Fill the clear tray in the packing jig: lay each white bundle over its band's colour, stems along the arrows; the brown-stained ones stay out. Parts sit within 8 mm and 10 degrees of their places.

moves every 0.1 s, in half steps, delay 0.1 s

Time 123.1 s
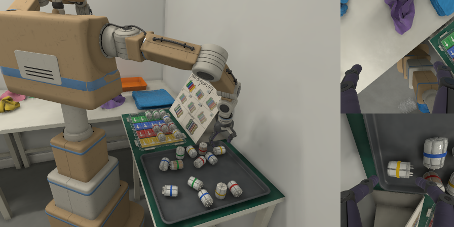C526 R570641454509597524405516472066t500458646i500541647e535534409 L377564568500600500595500469126t500575646i500426647e331490542

R500534502
R498526500
R496518498500500500500
R496508498
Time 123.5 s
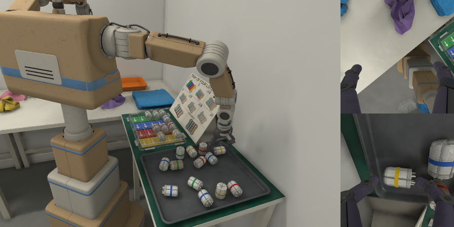C526 R570648455510597524406517471066t500458646i500541647e538533417 L377564568500600500595500469126t500575646i500426647e331490542

R498502498
hold
hold
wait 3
R496494498
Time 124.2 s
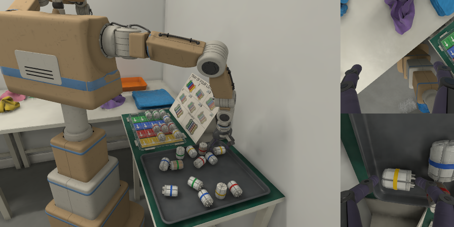C526 R570649455510597524406517471066t500458646i500541647e538533418 L377564568500600500595500469126t500575646i500426647e331490542

hold
R498494498
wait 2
Rt500505500i500495500
hold
